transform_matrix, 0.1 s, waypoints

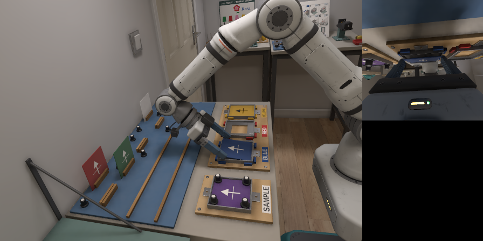R 466 25 40, -73 4 -68, -6 -100 0, 95. Base. Camera 403 676 506, 25 -84 -48, -97 -21 -13
matrix: 0.679 -0.056 -0.732 0.466 -0.034 -0.998 0.044 0.025 -0.734 -0.005 -0.679 0.040; gripper: 0.095
base: 0.000 0.000 0.000

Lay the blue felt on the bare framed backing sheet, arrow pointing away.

matrix: 0.685 -0.056 -0.727 0.466 -0.033 -0.998 0.045 0.024 -0.728 -0.007 -0.686 0.040; gripper: 0.107
base: 0.001 0.000 0.000
